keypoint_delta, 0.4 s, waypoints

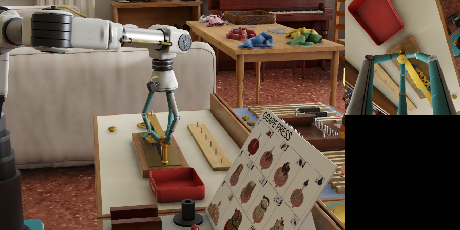R -33 503 1614, 0 100 0, -61 0 80, 21, tips 0 -18 199, 15 8 199, -15 9 199. Camera 616, 0 26 97, 100 2 0

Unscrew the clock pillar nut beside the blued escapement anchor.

R499500500503499539500499464t500512496i487493495m515491494
